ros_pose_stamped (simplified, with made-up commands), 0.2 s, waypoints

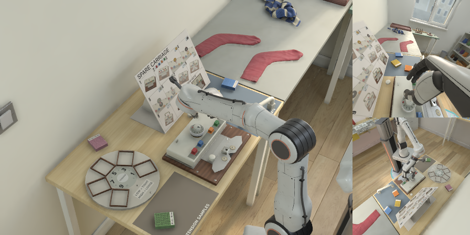R 409 -463 147, 23 -28 -93, -70 -72 5, 32, tips 21 40 176, 34 93 178, 9 93 178, -14 58 93, -30 56 83. Base. Camera 277 847 1391, 12 -71 -70, -98 -19 1
pose: {position: {x: 0.4094, y: -0.4631, z: 0.1466}, orientation: {x: 0.913, y: -0.365, z: 0.160, w: 0.092}}
gripper: {position: 0.0325}
thumb: {thumb_x: 0.0213, thumb_y: 0.0395, thumb_z: 0.1763}
index: {index_x: 0.0341, index_y: 0.0932, index_z: 0.1778}
middle: {middle_x: 0.0089, middle_y: 0.0934, middle_z: 0.1780}
ring: {ring_x: -0.0141, ring_y: 0.0576, ring_z: 0.0930}
little: {little_x: -0.0304, little_y: 0.0560, little_z: 0.0833}
base: {forward: 0.0000, left: 0.0000, turn_left: 0.000}

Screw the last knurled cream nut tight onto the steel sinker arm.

pose: {position: {x: 0.4319, y: -0.5074, z: 0.1361}, orientation: {x: 0.936, y: -0.310, z: 0.137, w: 0.093}}
gripper: {position: 0.0317}
thumb: {thumb_x: 0.0215, thumb_y: 0.0394, thumb_z: 0.1763}
index: {index_x: 0.0341, index_y: 0.0927, index_z: 0.1778}
middle: {middle_x: 0.0094, middle_y: 0.0936, middle_z: 0.1778}
ring: {ring_x: -0.0141, ring_y: 0.0577, ring_z: 0.0932}
little: {little_x: -0.0295, little_y: 0.0552, little_z: 0.0850}
base: {forward: 0.0003, left: 0.0005, turn_left: 0.000}
